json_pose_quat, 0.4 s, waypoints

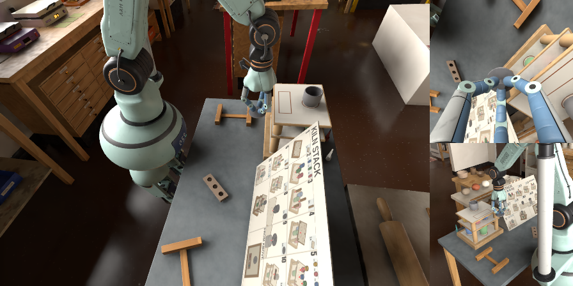R 384 22 216, 0 0 -100, 98 18 0, 10, tips 0 -13 146, 11 6 146, -12 7 146. Base. Camera 387 -547 705, -18 62 -76, 98 18 -9
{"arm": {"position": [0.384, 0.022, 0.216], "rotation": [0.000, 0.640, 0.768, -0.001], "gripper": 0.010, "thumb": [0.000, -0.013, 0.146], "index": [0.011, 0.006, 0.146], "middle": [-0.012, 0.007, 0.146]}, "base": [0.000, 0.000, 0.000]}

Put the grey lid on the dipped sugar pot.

{"arm": {"position": [0.503, 0.064, 0.291], "rotation": [-0.001, 0.640, 0.769, -0.002], "gripper": 0.000, "thumb": [0.000, -0.005, 0.142], "index": [0.000, -0.001, 0.140], "middle": [-0.001, 0.000, 0.140]}}
